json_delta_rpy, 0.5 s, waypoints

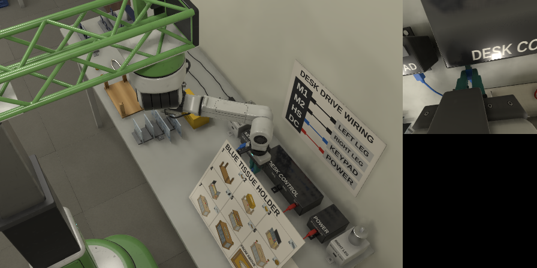R 664 -56 41, 1 0 -100, 0 -100 0, 14. Base. Camera 39 -708 1370, 31 53 -79, 86 -51 0

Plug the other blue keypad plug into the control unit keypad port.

{"arm": {"position": {"x": 8.2, "y": 0.3, "z": -0.6}, "grip": 0.00}}
